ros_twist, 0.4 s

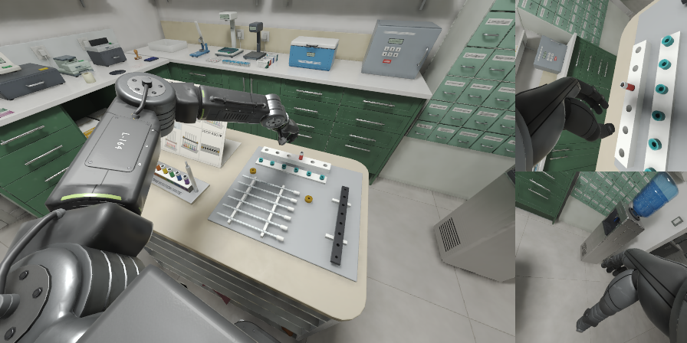R 416 -340 1116, 0 0 -100, 88 -48 0, 81, tips 13 -10 103, 18 89 104, 3 90 105, -11 90 102, -24 88 86. L 674 232 985, 21 28 -94, -85 52 -3, 23, tips 12 -21 105, 20 -57 105, 6 -57 105, -8 -34 55, -17 -33 50. Base. Head 29 45. Camera 125 40 1396, 62 35 -71, 49 -87 0

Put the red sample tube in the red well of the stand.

right_twist: {linear: {x: 0.000, y: -0.002, z: -0.001}, angular: {x: 0.00, y: 0.00, z: 0.00}}
right_gripper: {position: 0.081}
right_thumb: {thumb_x: 0.000, thumb_y: 0.000, thumb_z: 0.000}
right_index: {index_x: 0.000, index_y: 0.000, index_z: 0.000}
right_middle: {middle_x: 0.000, middle_y: 0.000, middle_z: 0.000}
right_ring: {ring_x: 0.000, ring_y: 0.000, ring_z: 0.000}
right_little: {little_x: 0.000, little_y: 0.000, little_z: 0.000}
left_twist: {linear: {x: 0.069, y: -0.094, z: -0.114}, angular: {x: 0.13, y: -0.02, z: -0.28}}
left_gripper: {position: 0.023}
left_thumb: {thumb_x: 0.000, thumb_y: 0.000, thumb_z: 0.000}
left_index: {index_x: 0.000, index_y: 0.000, index_z: 0.000}
left_middle: {middle_x: 0.000, middle_y: 0.000, middle_z: 0.000}
left_ring: {ring_x: 0.000, ring_y: 0.000, ring_z: 0.000}
left_little: {little_x: 0.000, little_y: 0.000, little_z: 0.000}
cmd_vel: {linear: {x: 0.000, y: 0.000}, angular: {z: 0.000}}
head: {pan: 0.00, tilt: 0.00}
